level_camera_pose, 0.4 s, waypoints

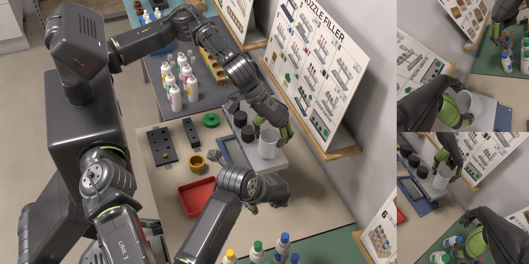R 116 894 570, -1 100 0, 81 1 59, 45, tips 15 17 124, 24 77 125, 7 77 125, -10 40 65, -21 39 59. L 154 898 784, -1 100 1, -90 -1 44, 49, tips 15 -12 124, 24 -76 125, 6 -76 126, -9 -41 58, -21 -40 53. Base. Camera 1151, -4 74 67, 100 5 0
R529723392499600500581501559045t500500500i500500500m500500500r500500500l500500500 L538725446499600501410499544049t500500500i500500500m500500500r500500500l500500500 B500500500

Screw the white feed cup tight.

Rm500501500 L538725446499600501462499592034t499482497i499510499m500510498r499499499l500499498
